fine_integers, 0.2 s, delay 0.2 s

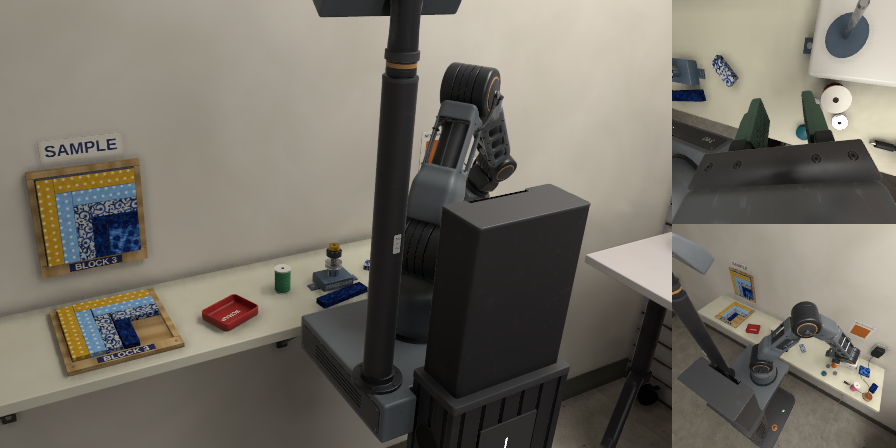R 348 -295 996, 39 34 -85, 26 -93 -25, 41. Base. Camera -866 728 1697, 78 -45 -42, -48 -87 4
34830,-29536,99604,-27419,-2924,-6288,4113,0,0,0

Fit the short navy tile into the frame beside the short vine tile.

34869,-40308,98170,-28764,-109,-7223,4113,2,0,-2
